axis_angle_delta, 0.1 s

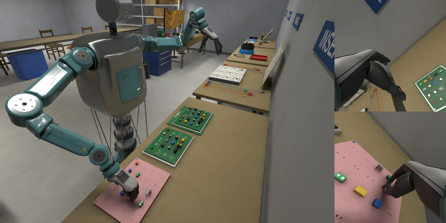R 444 -435 30, 3 0 -100, 100 -1 3, 3, tips 15 33 124, 16 58 126, 7 44 70. L 471 349 448, 0 0 -100, -100 0 0, 96, tips 15 12 123, 21 -106 124, 4 -106 125. Base. Camera 754 -714 682, -40 75 -53, 88 48 1

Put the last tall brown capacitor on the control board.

right position: -0.1 1.2 2.6; gripper: 0.0; thumb: 0.1 1.5 -0.5; index: 0.2 -1.4 -0.5; middle: 0.0 0.0 -0.2
left position: 0.0 0.0 0.0; rotation: -0.08 -0.99 0.11 0.1
base: 0.0 0.0 0.0
